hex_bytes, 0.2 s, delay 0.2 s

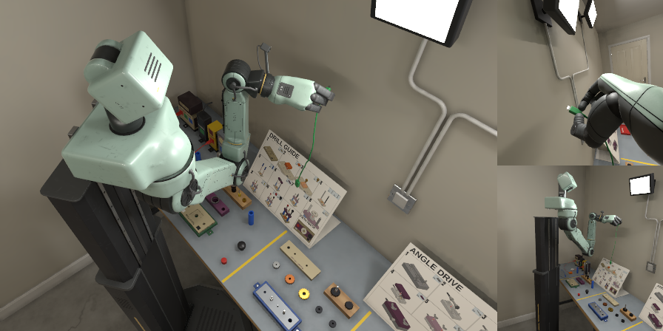R 220 693 822, 78 55 31, 56 -37 -74, 1, tips 23 40 129, 24 68 132, 8 54 75, -14 52 67. Base. Camera 1379, 0 77 64, 100 0 0

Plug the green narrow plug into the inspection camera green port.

7FD7FA801800800800FFF7FC7B68257F483381A8008137F7800800800800800800
